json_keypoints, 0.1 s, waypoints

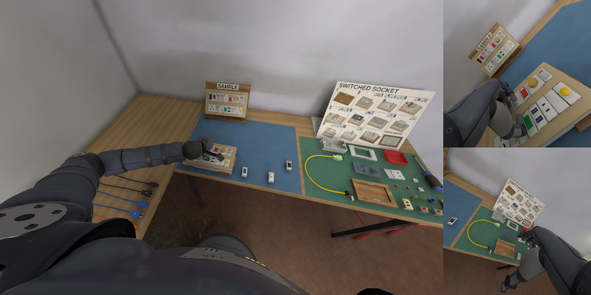R 360 -470 352, 0 0 -100, 97 -25 0, 96, tips 15 -12 123, 21 106 124, 4 106 125, -13 107 122, -28 104 102. L 524 173 49, 12 6 -99, -99 11 -11, 19, tips 16 -22 107, 17 -68 107, 6 -43 74, -10 -41 65, -22 -39 58. Base. Camera 122 17 655, 59 14 -80, 23 -97 0
{"right": {"points": [359.3, -470.2, 471.8, 303.3, -456.0, 351.7, 415.7, -484.5, 351.9], "thumb": [14.9, -12.0, 123.1], "index": [21.1, 105.6, 124.2], "middle": [4.0, 106.3, 125.3], "ring": [-12.5, 106.7, 121.6], "little": [-28.1, 104.4, 102.2]}, "left": {"points": [509.4, 166.4, 167.8, 504.8, 175.5, 46.7, 542.8, 171.3, 51.1], "thumb": [16.4, -21.8, 107.2], "index": [17.2, -67.5, 107.5], "middle": [6.2, -43.2, 73.6], "ring": [-9.7, -40.8, 64.7], "little": [-21.6, -39.0, 57.7]}, "base": [0.0, 0.0, 0.000]}

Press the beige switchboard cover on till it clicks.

{"right": {"points": [359.7, -469.8, 470.7, 303.6, -455.6, 350.6, 416.1, -484.1, 350.8]}, "left": {"points": [519.3, 171.5, 182.8, 506.6, 175.3, 62.3, 540.9, 171.5, 63.5], "thumb": [17.0, -25.3, 106.4], "index": [16.8, -67.4, 107.4], "middle": [6.1, -43.3, 73.7], "ring": [-9.7, -39.8, 65.8], "little": [-21.5, -39.1, 58.5]}, "base": [0.0, 0.0, -0.001]}
